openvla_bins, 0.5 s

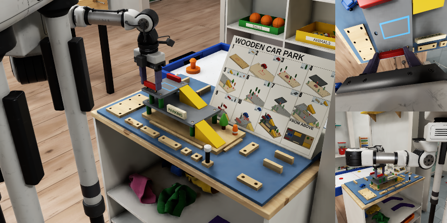R -58 -98 1413, 4 87 49, 69 32 -65, 66. Base. Camera 757, -4 -87 -49

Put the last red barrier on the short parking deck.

128 134 131 128 128 128 150 128 128 128
